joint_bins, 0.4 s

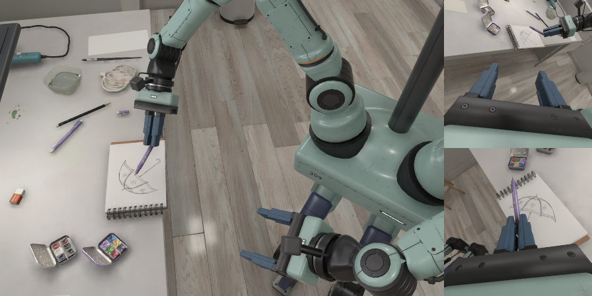R joints 58 8 -6 114 61 56 50, 245 -470 108, 65 29 -70, 35 -93 -6, 9. L joints -19 22 1 103 48 47 94, 351 -98 221, 0 -84 -54, -93 -20 32, 68. Torso joints 257. Camera 635 35 846, -50 -37 -78, -59 80 0

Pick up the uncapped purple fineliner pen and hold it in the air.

119 112 135 149 155 113 144 1 108 146 133 126 153 98 176 160 128
